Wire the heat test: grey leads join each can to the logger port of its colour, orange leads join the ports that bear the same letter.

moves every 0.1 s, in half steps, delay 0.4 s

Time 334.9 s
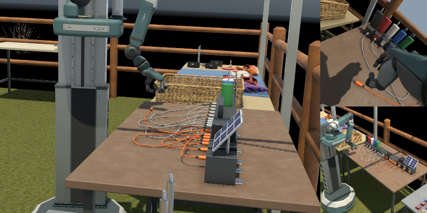C512 R501602807503599513598500481011t517529606i517565608m507544574e488464802

R481556485494496500500
R481554485494496500500
R483546486496498502500
R488532492496498502500
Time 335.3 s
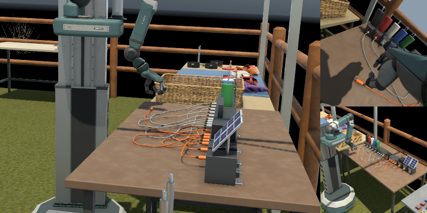C512 R500605806503599512598500481011t517529606i517565608m507544574e489467801

R491520495
R496510496
R498506496
hold
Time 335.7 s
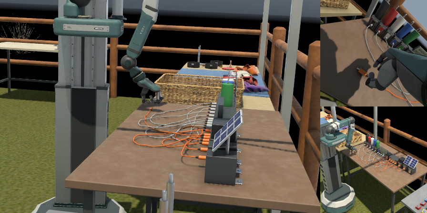C512 R496617803502600509599500483011t517529606i517565608m507544574e491480799

hold
hold
hold
R499500501
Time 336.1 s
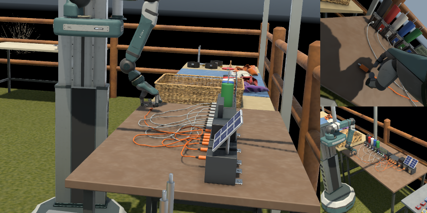C512 R495620802501600507599500484011t517529606i517565608m507544574e491483798

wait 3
R499506507503502500500
R501512514504502498500
R502516515
R503516514501498499500
R502516510
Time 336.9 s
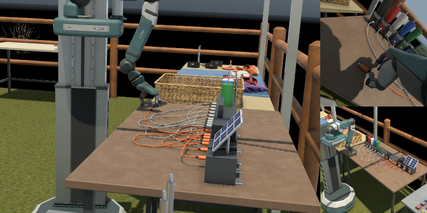C512 R495620802501600508599500484011t517529606i517565608m507544574e491483798

R500516506500498500500
hold
hold
R500502500
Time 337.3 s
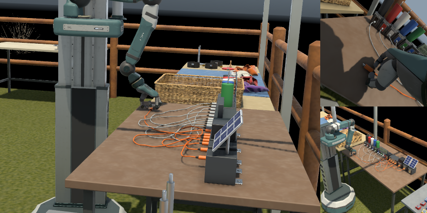C512 R495623805502599510599500484011t517529606i517565608m507544574e492487800

hold
Rt500504500i500495500
hold
R499502501i500495500
Rt500503500i500495500
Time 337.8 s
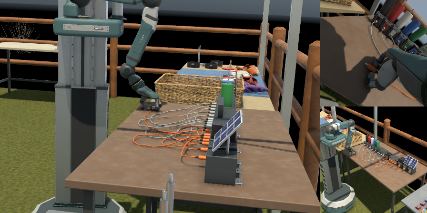C512 R495625806502599510599500485011t517529606i517565608m507544574e492489801

Ri500495500
R499504499t500502500i500498500
Rt501506496i501493496m500500498
Rt502515492i503486491m500500497
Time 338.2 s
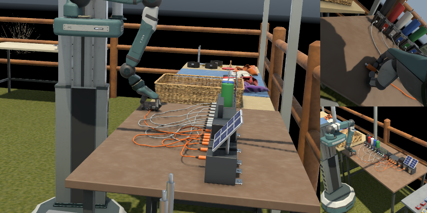C512 R495625806502599510599500485005t517532606i518560608m507544574e492489801

Rt503521487i505480486m500500497
R499496501i504481487m500500497
R499488501t503521488i505480487m500500497
R499474499m500500497
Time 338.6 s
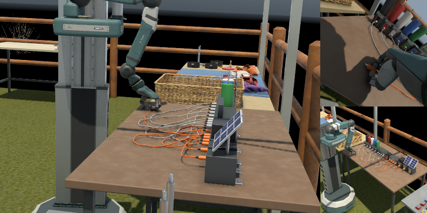C512 R495625806502599510599500485001t518534605i519557607m507544573e492489801

R500458494500502500500m500500497
R505444477506514503500
R510438457510528504500t503521487i505479485m500500497
R515444434514540505500
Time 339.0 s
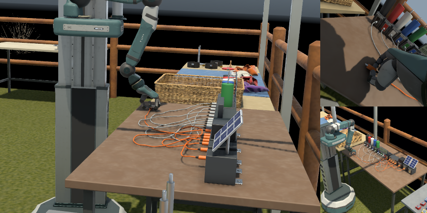C512 R495624806502599510599500485000t518536605i519556607m507544569e492488801

R517452420519550506500m500500497
R518460413520554505500
R518466413520554505500
R515466413521554503500m500501499
